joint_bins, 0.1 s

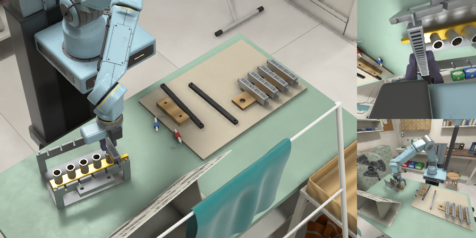R joints 0 42 -43 92 13 70 -60, 548 -247 105, 0 0 -100, -21 -98 0, 19. Torso joints 518. Camera 1408 -803 1369, -48 45 -75, 66 75 3

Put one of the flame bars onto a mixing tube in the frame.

128 129 129 129 129 127 128 1 128
